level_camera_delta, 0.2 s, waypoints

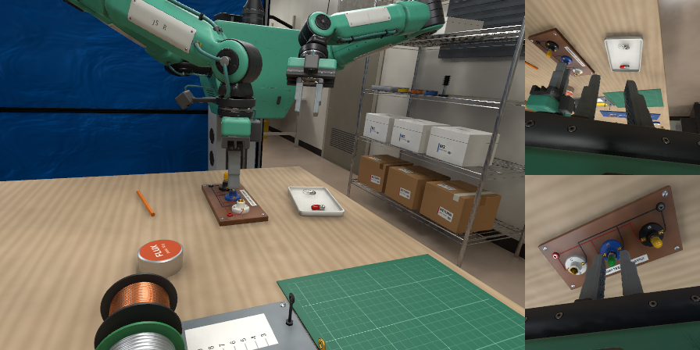R -45 193 571, -1 100 0, -11 0 99, 18. L 104 72 732, -10 83 -55, 98 0 -18, 30. Camera 241, 2 30 95, 100 -5 0

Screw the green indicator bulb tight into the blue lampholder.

R500499500500443500500 L500499500501500501500
